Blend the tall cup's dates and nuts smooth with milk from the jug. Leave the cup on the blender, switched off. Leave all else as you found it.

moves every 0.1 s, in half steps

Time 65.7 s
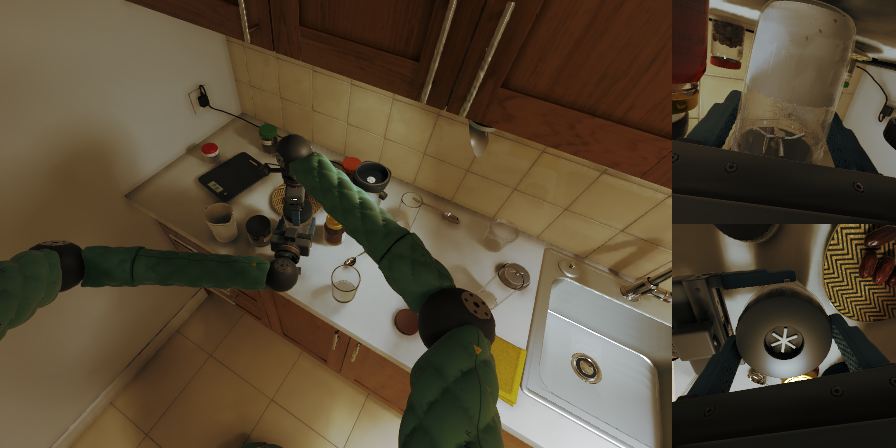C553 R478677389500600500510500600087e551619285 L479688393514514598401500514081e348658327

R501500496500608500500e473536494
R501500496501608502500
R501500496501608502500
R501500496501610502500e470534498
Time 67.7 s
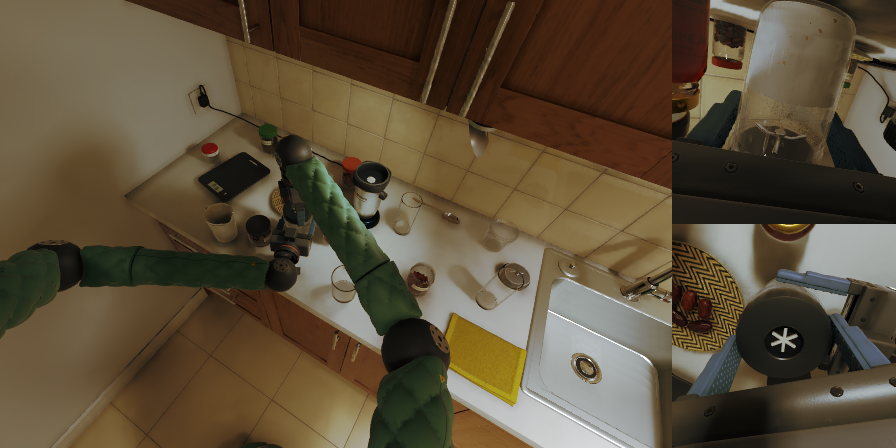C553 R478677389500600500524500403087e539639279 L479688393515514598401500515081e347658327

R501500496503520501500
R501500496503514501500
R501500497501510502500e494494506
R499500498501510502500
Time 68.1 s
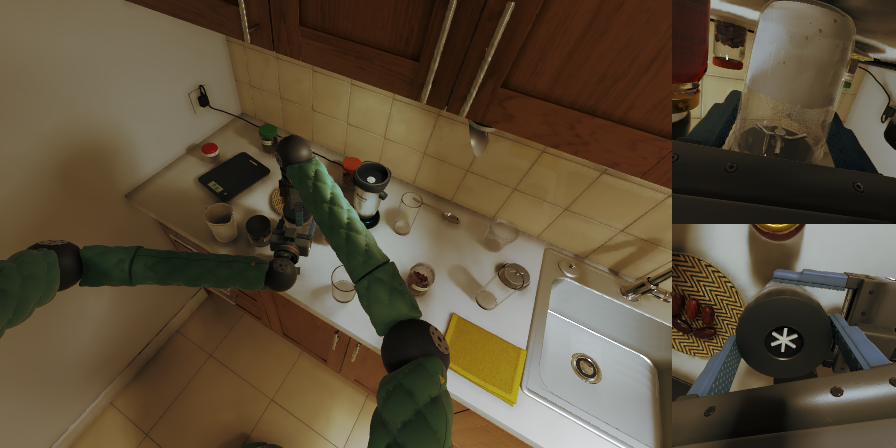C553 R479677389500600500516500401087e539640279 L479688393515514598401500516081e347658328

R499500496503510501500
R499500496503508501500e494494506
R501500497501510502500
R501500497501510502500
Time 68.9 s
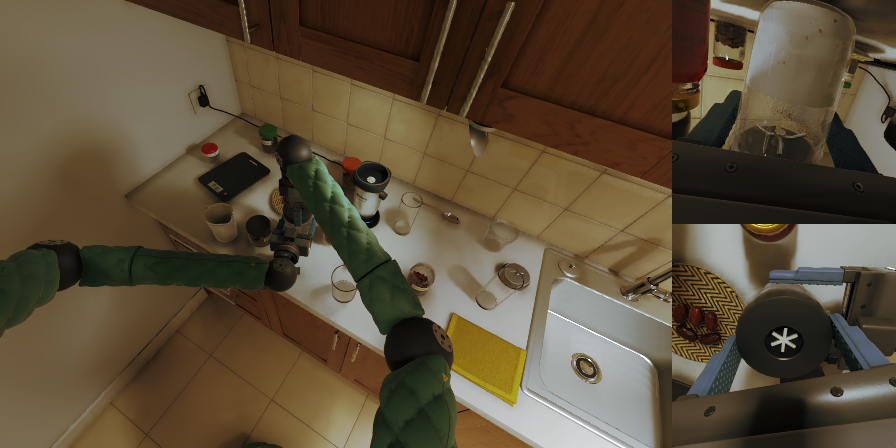C553 R478677389500600500508500400087e540638279 L479688393515514598401500516081e347657328

R499500496503516501500e491500505
R501496496500500500500 L501496497500500500500
L499496498
hold
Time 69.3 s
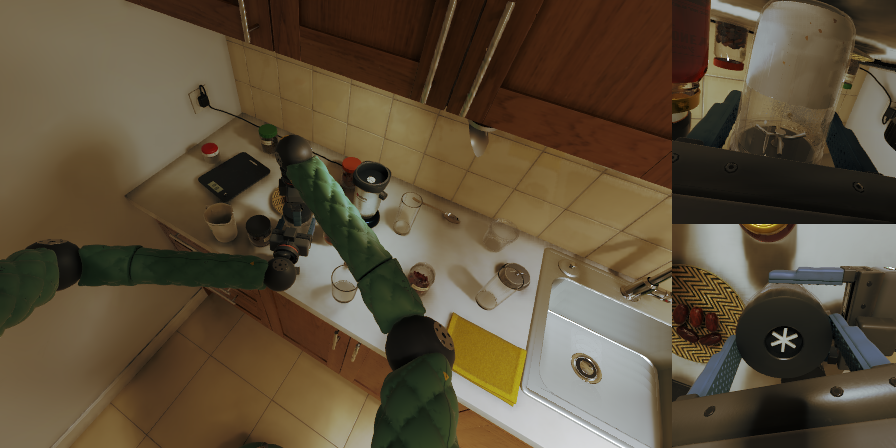C553 R478677389500600500507500400087e541638280 L479688393516514598401500516081e347657328

hold
hold
hold
hold
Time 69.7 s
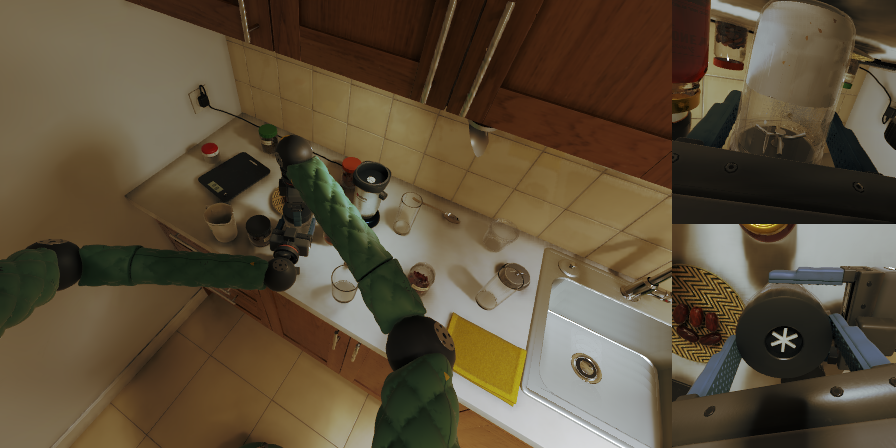C553 R478677389500600500507500400087e541638280 L479688393516514598401500516081e347657328

hold
hold
hold
hold
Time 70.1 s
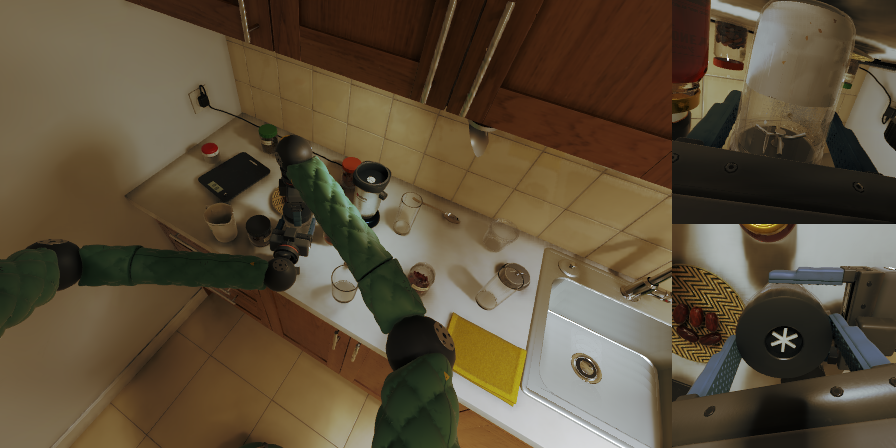C553 R478677389500600500507500400087e541638280 L479688393516514598401500516081e347657328

hold
hold
R501496496500500500515
hold
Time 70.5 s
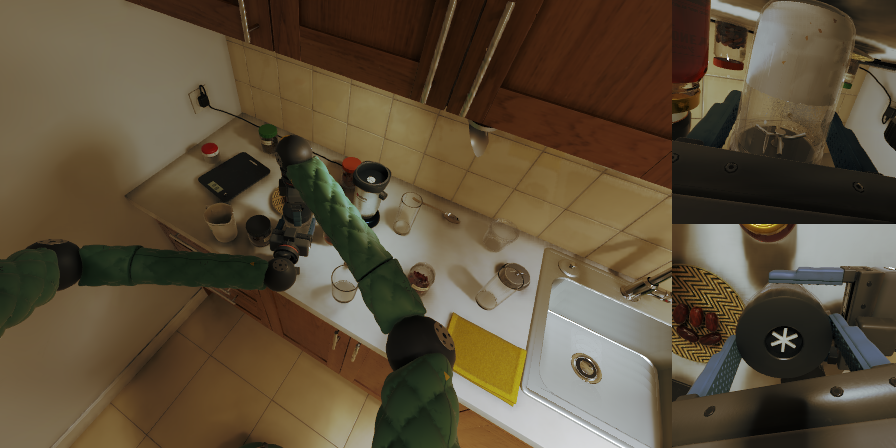C553 R478677389500600500507500400087e541638280 L479688393516514598401500516081e347657328

hold
hold
hold
R501492497
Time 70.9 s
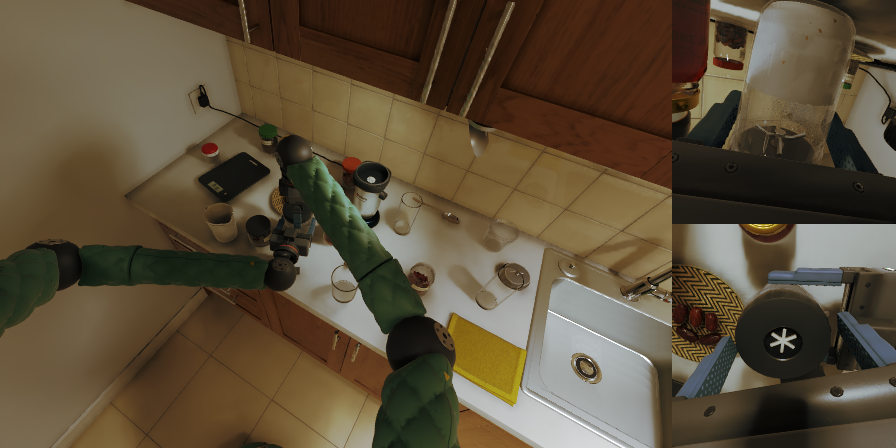C553 R479677389500600500507500400102e541638280 L479688393516514598401500516081e347657328

R501484497
R508468497499498504500e492492507
R520456496501494510500
R542448494505490521500
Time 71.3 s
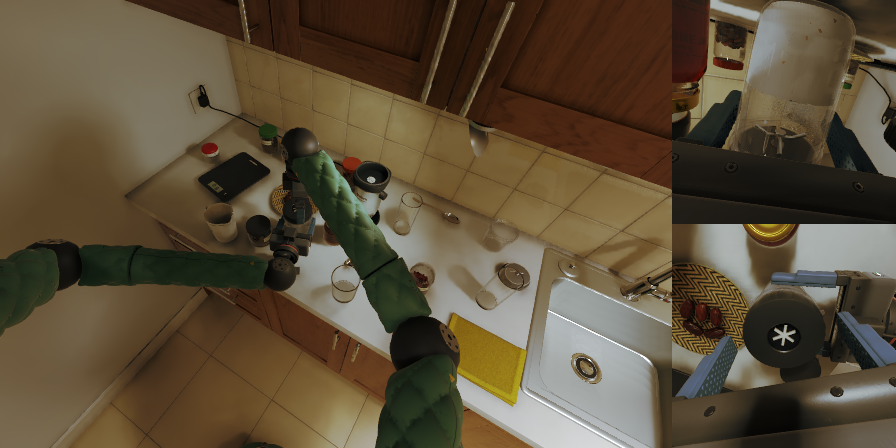C553 R481670389494600500510501401102e543637279 L479688393516514598401500516081e347657328

R565444493511486532500
R578440488520484535500
R585436482532484533500
R582434474542486526500
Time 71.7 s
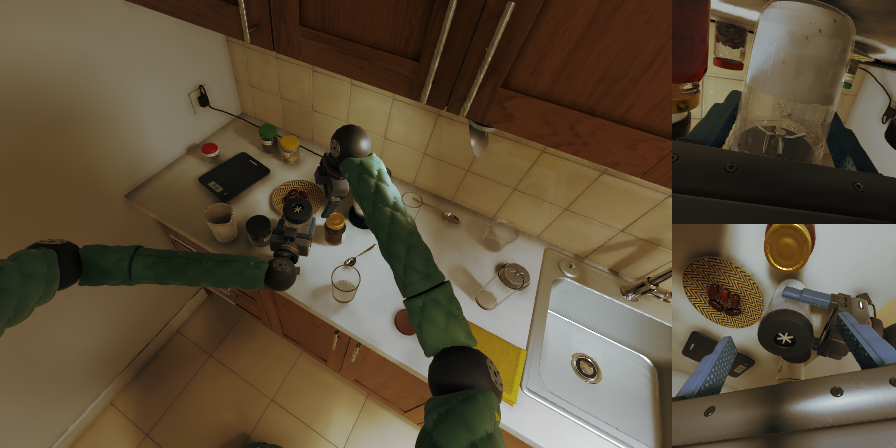C553 R498658387470594516519522404102e559641268 L479688393516514598401500516081e347657328

R580432469547490516500e571538417
R582430468553496506500
R583432472552500497500
R592434478551504489500
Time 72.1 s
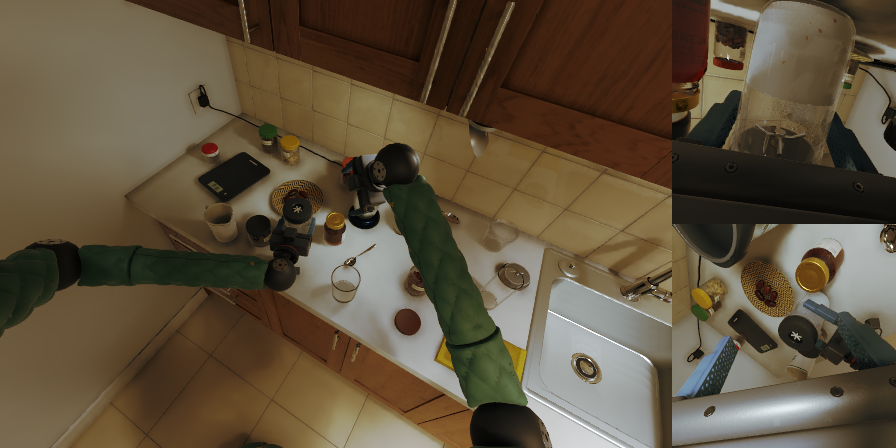C553 R516644381468581548521556420102e575648249 L479688393516514598401500516081e346657328

R595438483549508483500
R589448487542510480500
R577456491535510480500
R553468495525508485500
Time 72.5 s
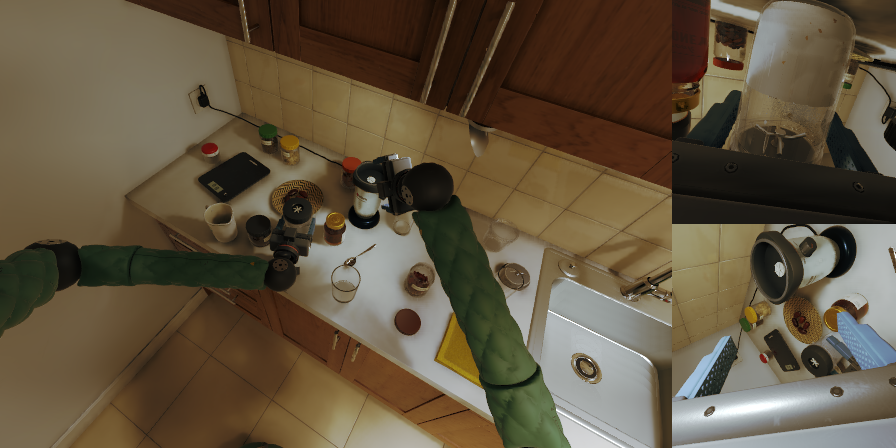C553 R534633379482567572526574438102e586649234 L479688393516514598401500516081e346657328

R530482496512506492500
R509490497505502496500
hold
hold
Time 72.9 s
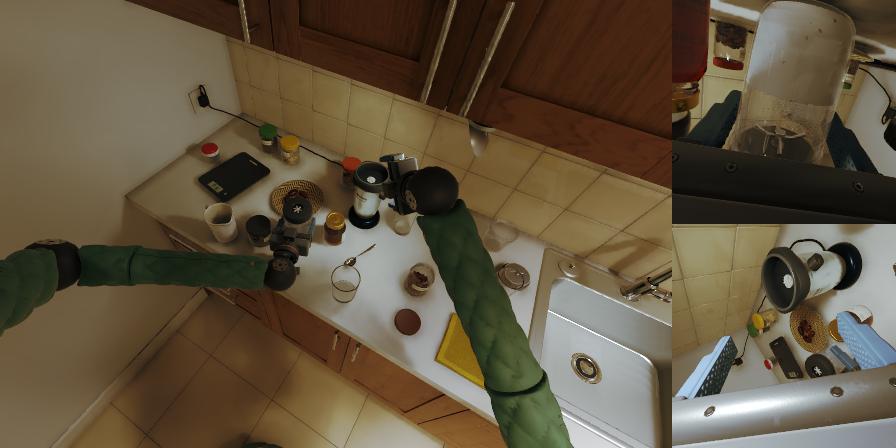C553 R536632379485565575527575440102e588649232 L479688393516514598401500516081e346657328

L501490496
L501482497499500498500
L500466500497500491500
L495452504493500479500
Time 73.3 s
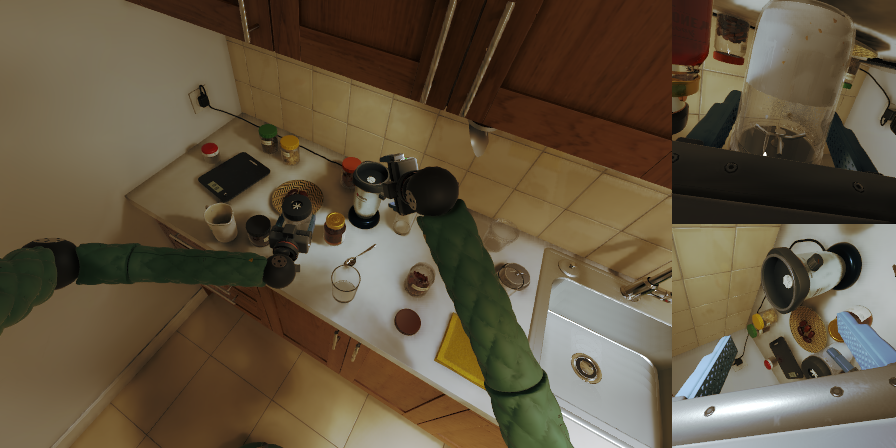C553 R536632379485565575527575440102e588649232 L479684394517516597401505516081e346656328

L490446508488502464500
L487444513481502451500
L490446514478502446500
L495444516478502446500
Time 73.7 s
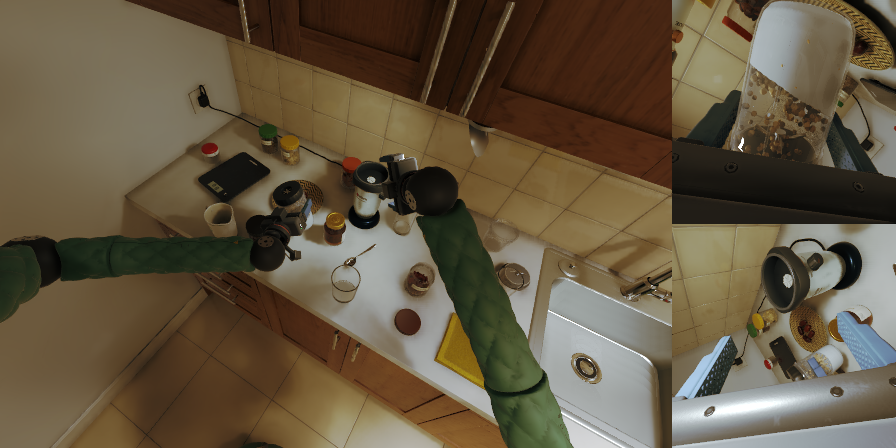C553 R536632379485565575527575440102e588649232 L476673397525522594410541514081e339653327

L499446517478500446500
L505444515478500446500e491494499
L510444516478500446500e498498501
L515442514477500444500e506506498
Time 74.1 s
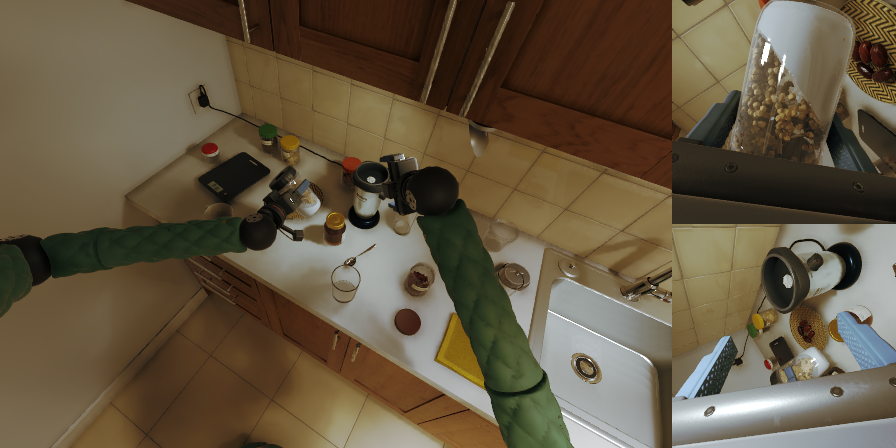C553 R536632379485565575527575440102e588649232 L478662401535527590434575503081e335651326

L525440513477500444500e518516498
L534436514480500446500
L545434514480500448500
L553434514480500446500
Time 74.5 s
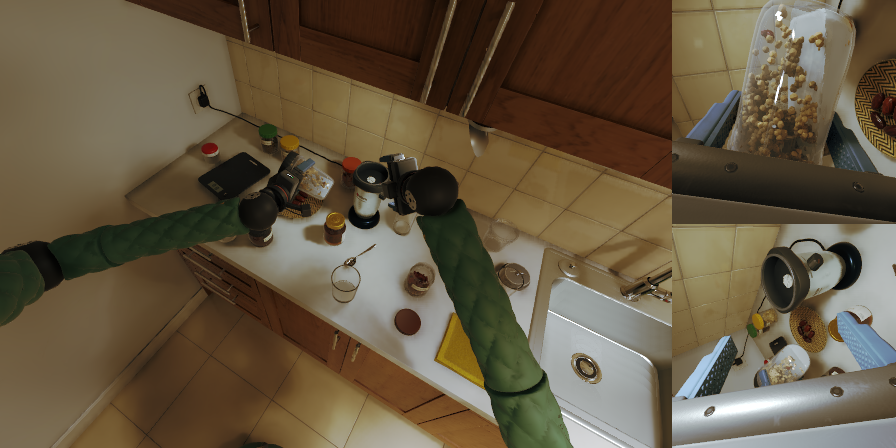C553 R536632379485565575527575440102e588649232 L486650405545525586469594489081e339655325

L559434514481502443500
L563436512481502443500
L565442510481502445500
L566446509481502445500
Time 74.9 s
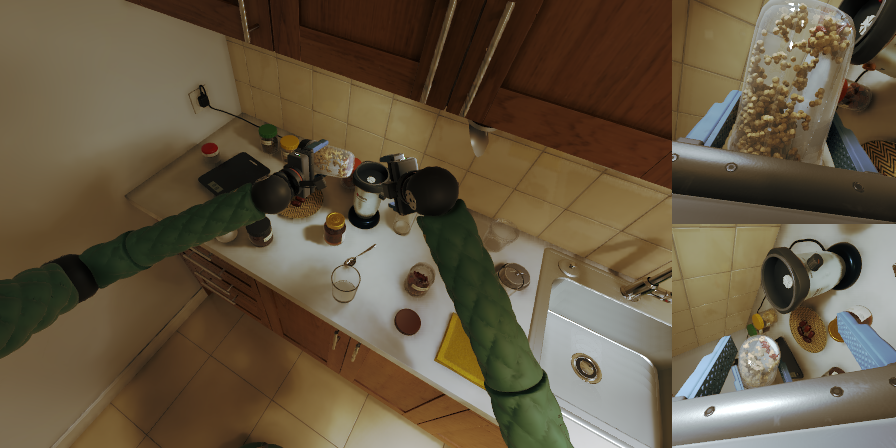C553 R536632379485565575527575440102e588649232 L499638408555517582509596475081e353665323

L566454509480502446500
L564460508480500446500
L561468507477500444500
L559478506478500446500
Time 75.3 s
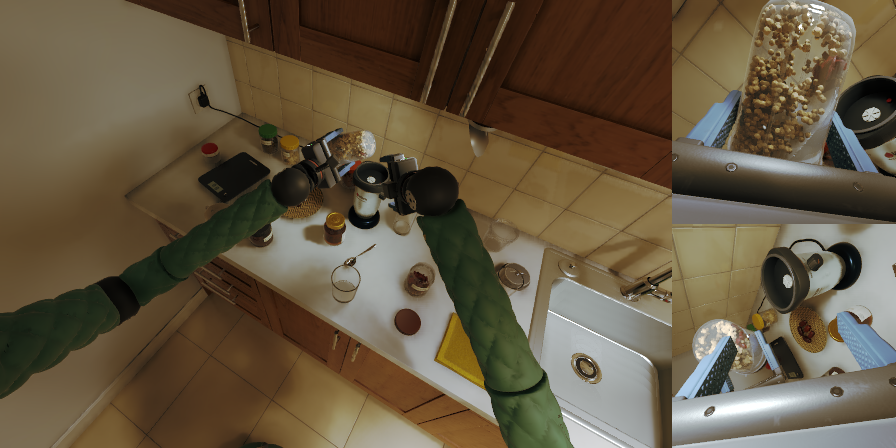C553 R536632379485565575527575440102e588649232 L513631411561506579546579459081e374677316

L556484504478498446500
L552492504478498446500
L550498504478498446500
L548502505476498447500
